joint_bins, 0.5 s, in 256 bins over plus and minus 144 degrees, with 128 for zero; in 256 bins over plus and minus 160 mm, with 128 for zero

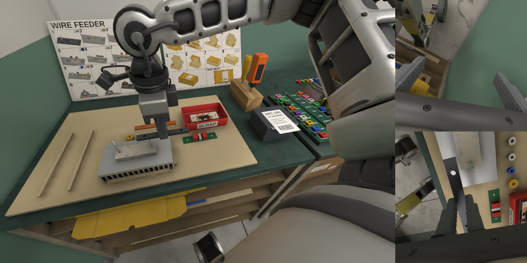R joints 119 32 -109 112 -68 79 1, 379 -99 151, -1 0 -100, 95 -30 -1, 15. L joints 132 -2 47 142 33 79 29, 20 375 246, 0 0 -100, 0 100 0, 110. Torso joints 282. Base. Head -30 45. Camera 110 -41 408, 61 -36 -70, -51 -86 0

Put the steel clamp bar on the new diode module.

124 115 129 112 129 128 125 1 128 128 128 128 128 128 128 255 128 128 128 128 128 128
